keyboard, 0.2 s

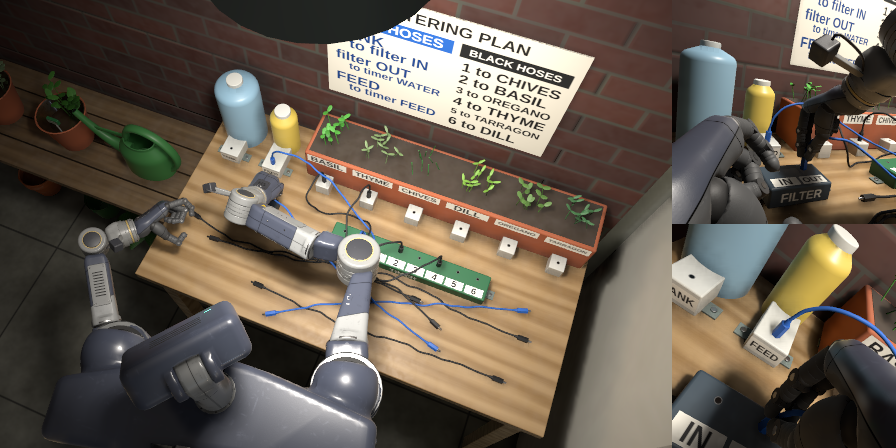R -216 1450 756, -4 100 8, 37 -6 93, 0, tips 15 41 124, 23 53 126, 6 47 122, -10 42 58, -22 41 52. L -388 1411 657, 85 52 -9, -34 42 -84, 26, tips 16 -18 107, 16 -75 108, 6 -44 74, -10 -40 66, -22 -39 60. Base. Camera 2372, -1 91 42, 100 2 0

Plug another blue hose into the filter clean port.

R> r3 thumb 0 -1 0 index 1 0 0
